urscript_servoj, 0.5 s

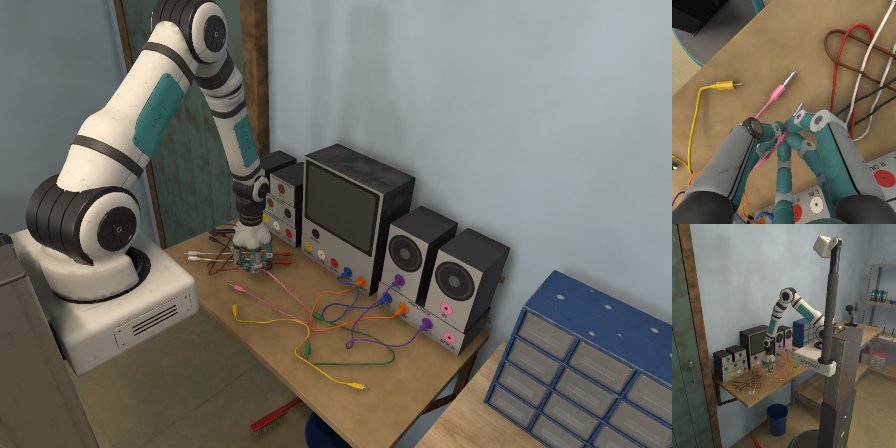R joints -20 44 118 7 18 13, 464 157 79, -2 3 -100, 100 1 -2, 8, tips 0 -11 146, 18 -6 145, 6 8 146, -8 12 145, -15 -6 145. Torso joints 894. Base. Camera -96 -623 853, 63 55 -55, 69 -72 7
servoj([-0.3484, 0.7746, 2.0618, 0.1156, 0.3156, 0.2256])
rq_move(242)
set_thumb([0.000, -0.011, 0.146])
set_index([0.018, -0.006, 0.145])
set_middle([0.006, 0.008, 0.146])
set_ring([-0.008, 0.012, 0.145])
set_little([-0.015, -0.006, 0.145])
set_torso([0.894])
set_base([0.000, 0.000, 0.0000])

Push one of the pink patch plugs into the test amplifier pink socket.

servoj([-0.3280, 0.5083, 2.1289, 0.0041, 0.5035, 0.6773])
rq_move(255)
set_thumb([0.000, 0.007, 0.134])
set_index([0.001, 0.000, 0.134])
set_middle([-0.009, -0.012, 0.127])
set_ring([0.003, -0.008, 0.130])
set_little([0.006, 0.003, 0.130])
set_base([0.000, 0.000, 0.0001])
